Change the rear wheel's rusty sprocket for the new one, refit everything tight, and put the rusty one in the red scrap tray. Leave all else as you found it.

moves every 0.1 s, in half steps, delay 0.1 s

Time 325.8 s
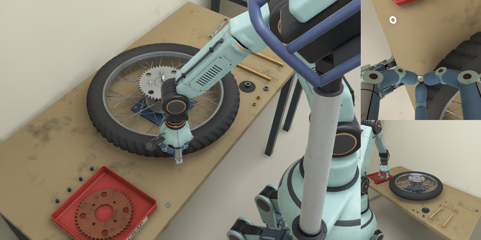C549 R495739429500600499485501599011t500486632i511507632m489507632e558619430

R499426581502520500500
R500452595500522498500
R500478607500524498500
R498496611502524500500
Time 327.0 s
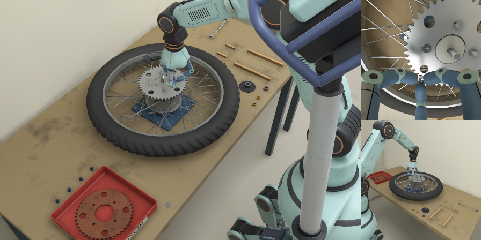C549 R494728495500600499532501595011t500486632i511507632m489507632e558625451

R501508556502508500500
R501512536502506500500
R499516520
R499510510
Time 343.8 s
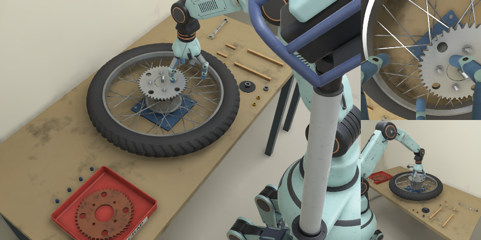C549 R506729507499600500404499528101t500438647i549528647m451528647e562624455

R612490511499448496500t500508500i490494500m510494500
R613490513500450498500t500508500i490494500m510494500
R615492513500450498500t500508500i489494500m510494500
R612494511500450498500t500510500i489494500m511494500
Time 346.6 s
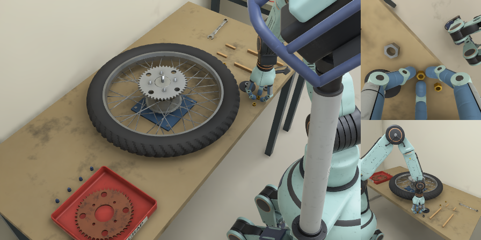C549 R573768514500600500464500407020t500482647i515509646m485509647e578629473

hold
Rt500505500i496498500m504498500
hold
Rt500505500i496498500m504497500
Rt500505500i496498500m504497500
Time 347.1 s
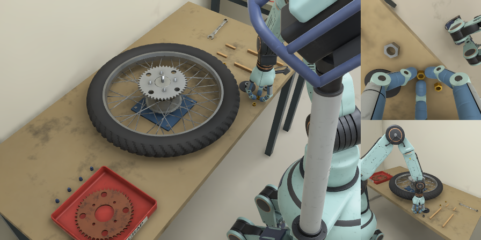C549 R573768514500600500464500407014t500485647i513507646m487508647e578629473

Rt500505500i496498500m504497500
Rt500502499i497499499m502498499
Rt500503498i496498497m504497497
hold
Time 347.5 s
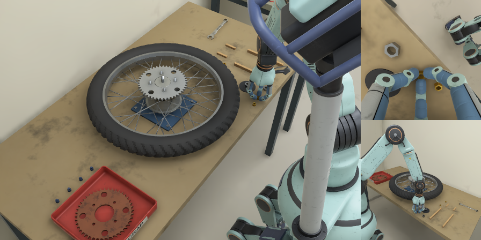C549 R573767514500600501464500407010t500488648i512507647m489507647e578629473

hold
Rm504498498
hold
R500500498
R496478499498498500500
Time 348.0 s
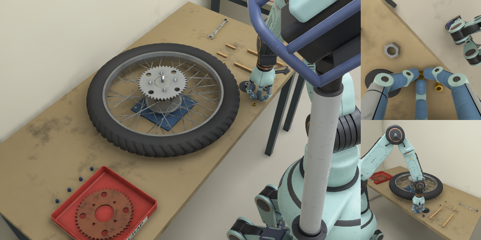C549 R573768514500600501464500407009t500488647i512507646m489507646e578629473

R490450499500496500500
R480424501500490500500
R470408500500484498500
R464400501500480498500
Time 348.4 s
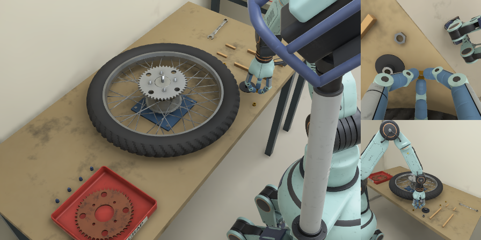C549 R570755514500600500469500405009t500488647i511507646m489507646e579623466

R460396501500480500500
R454400502498478500500
R444410501498476500500
R424430502498470500500
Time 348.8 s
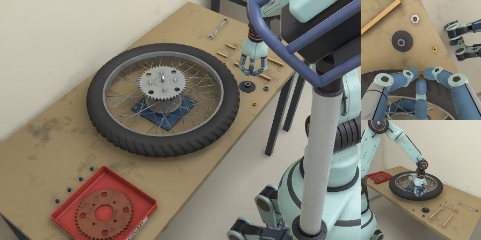C549 R560733514500600500485500401009t500488647i511507646m489507646e581616451

R405456502500466500500
R394482504500466500500
R390498504498466500500
R390504504498466502500
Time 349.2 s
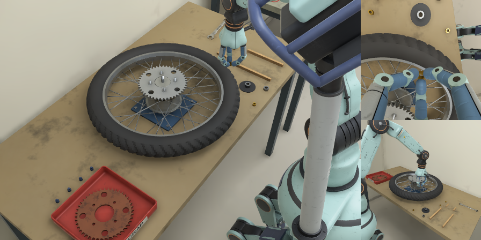C549 R539725515501600500511500401009t500488647i511507646m489507646e577616450

R387504503500468502500
R387504503500470502500
R387504503500470502500
R392504504500472502500
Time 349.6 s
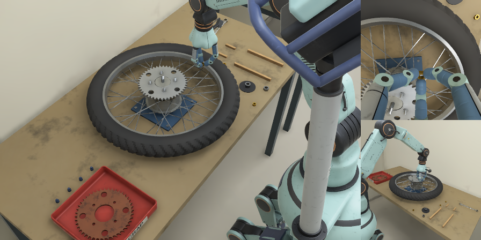C549 R514725515501600500535500406009t500488647i511507646m489507646e567623456

R398502503500474502500
R409502502500476502500
R419502500500478502500
R432502501500482502500
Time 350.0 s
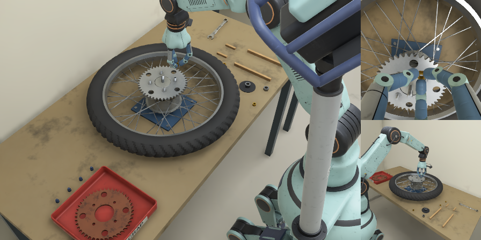C549 R493726515500600500552500415009t500488647i511507646m489507646e555632461

R444504501500486500500
R460506503500492500500
R472506502500496502500
R486504500500498502500
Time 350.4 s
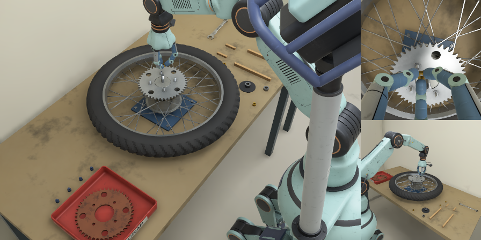C549 R482727516501600500560500420009t500488647i511507646m489507646e547640463

hold
hold
hold
hold
R500512502
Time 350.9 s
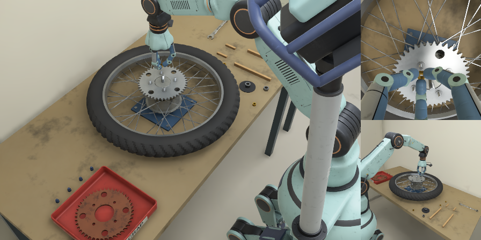C549 R481727515500600500560500420009t500488647i511507646m489507646e546641464

R498522502
R498522502
R500514500
R502510500
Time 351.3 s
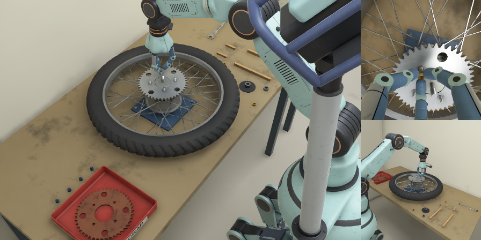C549 R480731516500600500560500420009t500488647i511507646m489507646e545642464

R500508500
R500506500
R500506500t500503498i497498499m504498498
R500504500
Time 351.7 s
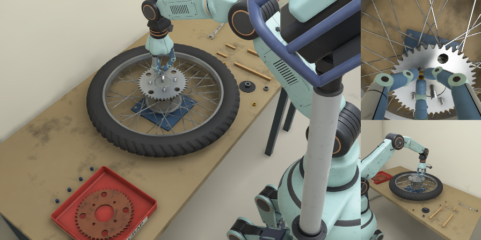C549 R481733516500600500560500420009t500488647i511507646m489507646e545642465

hold
hold
R500504500496500499500
R500506500490500499500
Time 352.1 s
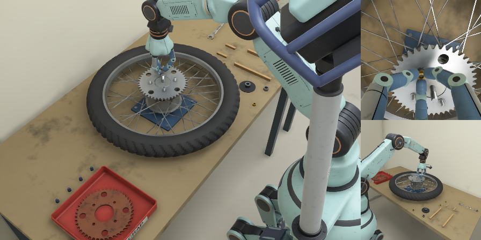C549 R480733516500600500560500420010t500488646i512507646m490507646e545643465

R500508502488500500500
R500506502490500499500
R500506500494500499500
R500506500496500499500
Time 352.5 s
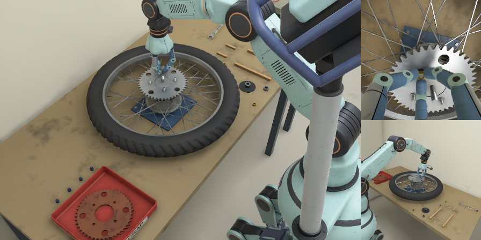C549 R480734516501600492560493420009t500488646i512506646m490507646e544646467

hold
hold
R500504500499548496500t500504499i494497498m505497498
R500504500501596492500t500506497i491496495m508495496
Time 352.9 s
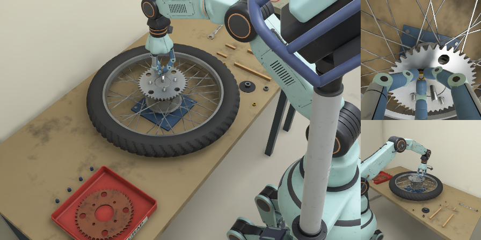C549 R480734516501600491557492418009t500488646i512506646m490507646e544647468

R500504500501616490500t500507497i490496495
R500504500501616490500
R500504500500618488500m508494495
R500504498502616488500
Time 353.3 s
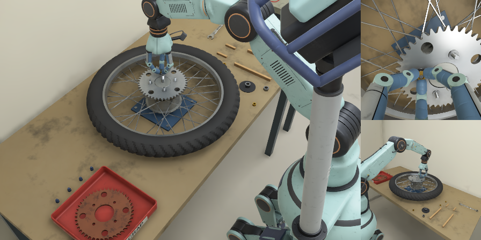C549 R480734516501600490475491404008t500488646i512506646m491507646e544647468

R500504498503618490500
R500504498501618490500
R500504498501616490500i490496495m507495496
R500504498501616490500
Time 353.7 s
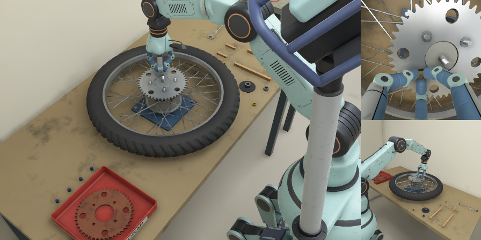C549 R480734516501600491410497458008t500488646i512506646m491506645e543647468

R500504498501618490500
R500504498501616490500
R500504498501616490500
R500504498501616490500
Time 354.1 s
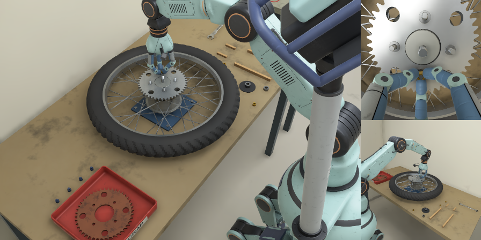C549 R481734516501600490409505542008t500488646i511506646m490506645e544647468

R500504498503618490500
R498504498503618490500
R498504498501616490500
R500504498501616490500
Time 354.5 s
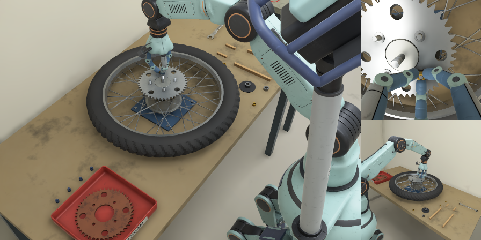C549 R481735516501600491476509597008t500488646i511506646m490506646e544647468

R500504500501616490500
R498504500501616490500
R500504498503616490500
R500504498503616490500
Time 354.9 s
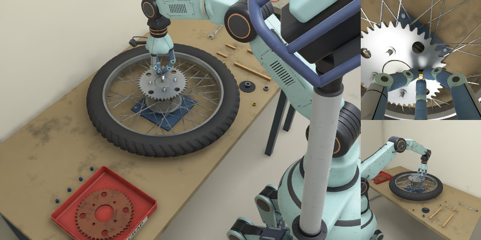C549 R481735516501600490559507580008t500488646i511506646m490506646e543648468

R500504500501616490500
R500504500501610490500m507494496
R500504500501568494500
hold
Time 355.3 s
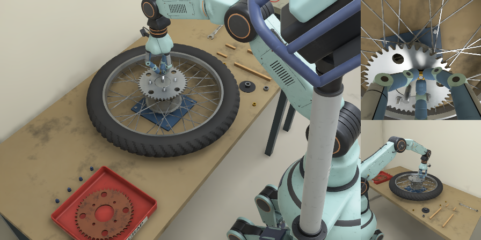C549 R481735516501600490599500513008t500488646i511506646m490506646e543647468

R500504498500504500500
hold
Rt500505498i493497497m506496497
R500502500t500502499i498499499m502499499
R500500500t500499500i501501500m499501500
R500492500t500497500i503502500m497501500
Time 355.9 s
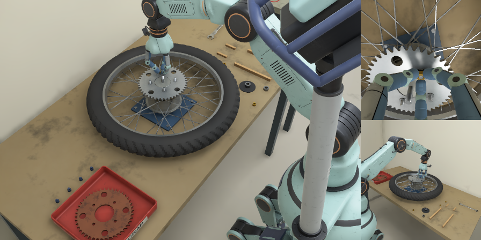C549 R481734516501600490600500509010t500487646i511507646m489507646e544647468

R500484500500494500500t500497500m497501500
R500486500501452504500m498501500
R500494498499408508500t500498500m498501500
R500498500497390510500i501501500
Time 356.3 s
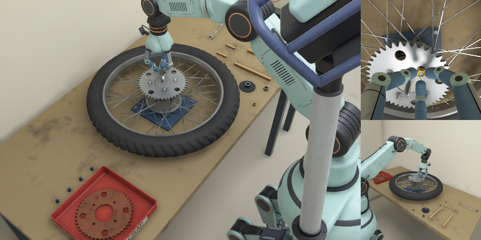C549 R481732516501600491594502533016t500484646i514508646m486508646e544647468

R500500500497386510500
R500500500499386510500i501500501m499501501
R500500500499386510500
R500500500499384510500t500499500
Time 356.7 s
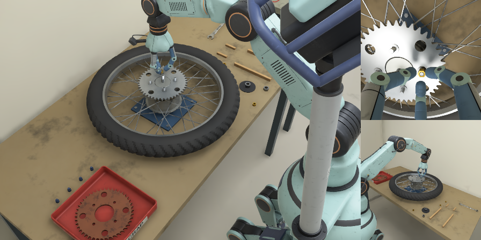C549 R481732516501600491535508593018t500483646i515509646m485508646e544646468

R500500500499386508500
R500500500497386508500
R500500500497386510500
R500500500497386510500
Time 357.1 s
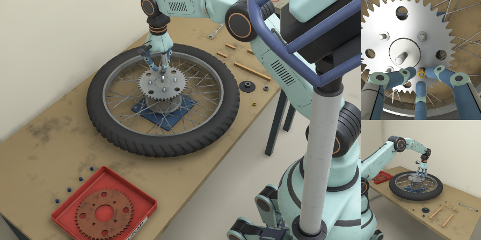C549 R481732516501600490451509587019t500482646i515508647m485509647e544647468

R500500500499386510500
R500502500499384510500
R500500500497386510500
R500500500497384508500
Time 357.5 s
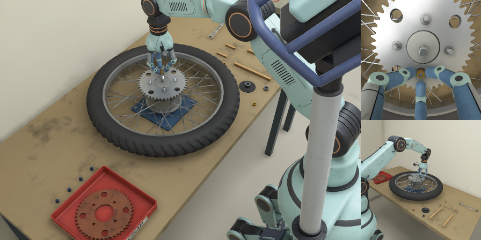C549 R481732516501600491402503519019t500482646i515508647m485509647e544646468

R500500500499386510500
R500500500499386510500
R500500500499386510500
R500500500499384510500
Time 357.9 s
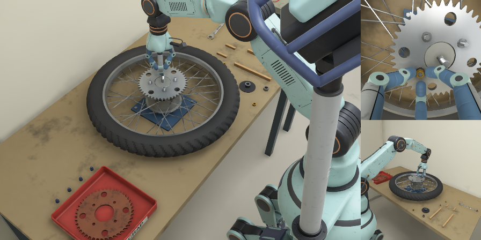C549 R481732516501600491422495437019t500482646i515508647m485509647e544646468

R500500500497384510500
R500500500497388508500
R500500500499386510500
R500500500499386510500
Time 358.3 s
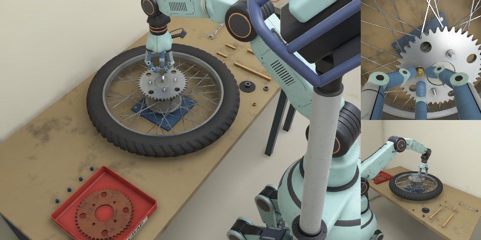C549 R481732516501600490498490400019t500482646i515508647m485509647e544647468

R500500500499394510500
R500508500499434506500
R500516500500478502500
R500516500500496500500
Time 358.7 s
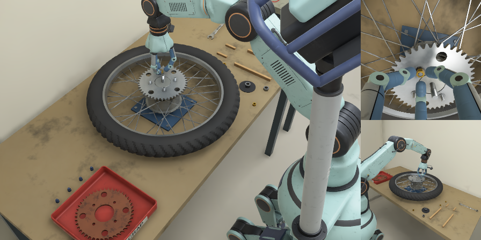C549 R481733516501600490557492418019t500482646i515508647m485509647e544647468

R500508500
R500504500
hold
hold
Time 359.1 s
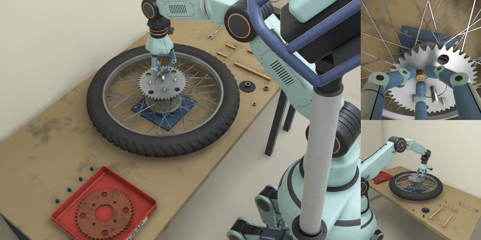C549 R481735516501600490557491419019t500482646i515508647m485509647e544647468

hold
Rt500504501i495497500m505497500
hold
Rt500505500i495497500m505497500
Rt500506499m505497499
Rt500502499i498499499m501499499
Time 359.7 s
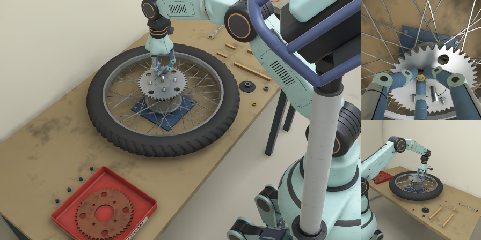C549 R481735516501600491557492418011t500486647i512507648m489507647e544647468

Rt500504498i493496496m505497497
Rt500507496i489494493m509495494
Rt500506497i491495495m508496496
R500500500500526498500t500506497
R500500500501572494500
R500500500501604490500
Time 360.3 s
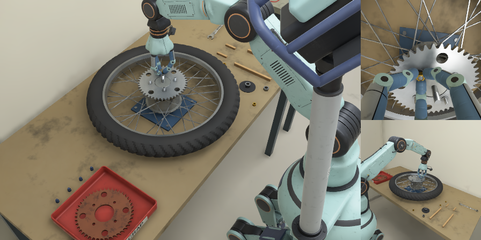C549 R481735516501600490544491411009t500487647i511506647m490506646e544647468

R500500500501614490500t500506497m507495496
R500500500503614490500t500507497i490495495m508494496
R500500500503614490500t500508497i489494494m509494495
R500500500501614490500
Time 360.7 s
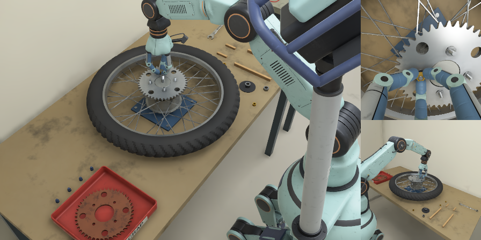C549 R481735516501600491461492408009t500487647i511506647m490506647e543647468

R500500500501616490500t500508496
R500500500501616490500
R500500500503616490500
R500500500503614490500
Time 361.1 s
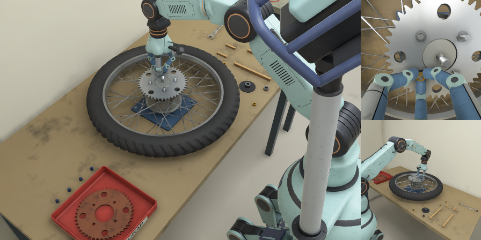C549 R480735516501600491404498471008t500487647i511506647m490506646e543648468

R500500498501614490500
R502500498501616490500
R502500498501614490500
R500500498501614490500
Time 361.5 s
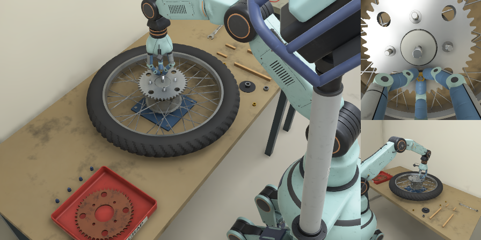C549 R481735516501600491416506554008t500487647i510506647m490506646e543648468

R500500498501616490500
R500500498503614490500
R500500498503614490500
R500500498501614492500
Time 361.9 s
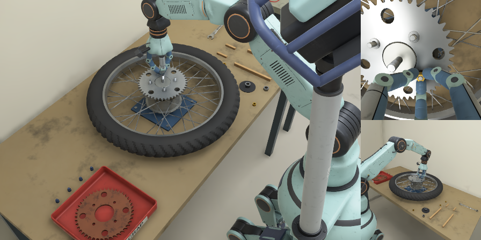C549 R481735516502600491488509599008t500487647i510506647m490506647e543648468

R500500498501614492500
R500500498501614490500
R500500498501614490500
R500500498501616490500i489495494m509492494
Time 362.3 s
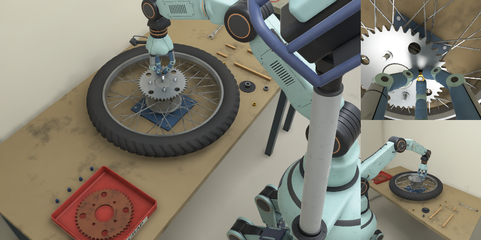C549 R481735516501600490568506573008t500487646i511505647m490507647e543647468

R500500498503614490500
R498500498501588492500
R498500498499542496500
hold
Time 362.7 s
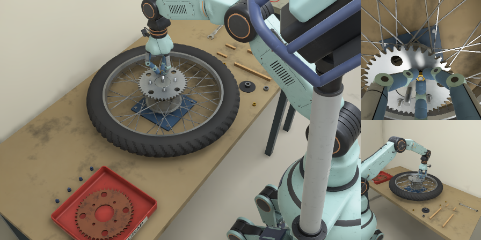C549 R481735516501600490599500510008t500488646i510506647m490506647e543648468

hold
Rt500506497i492497496m507495495
R500496498t500502499i497499499m503498499
R500488498t500499500i501500500m499500500
R500480500500492502500t500497500i502501500m497501500
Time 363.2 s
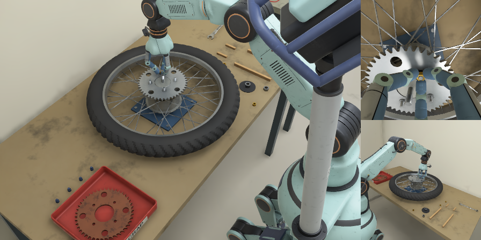C549 R481735516502600490600499508010t500487647i511506647m489507647e543648468

R500484500501452504500t500496500i503501499m496502500
R500494500499408508500i503502499
R500500500497390510500i503502500
R500500500497386510500t500499500
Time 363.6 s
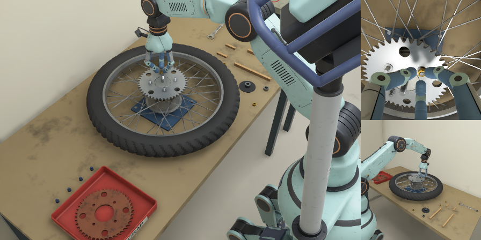C549 R481732516501600491585504553017t500483647i514508646m486508647e544647468

R500500500499386510500
R500500500499386510500
R500500500499388508500
R500500500497386508500
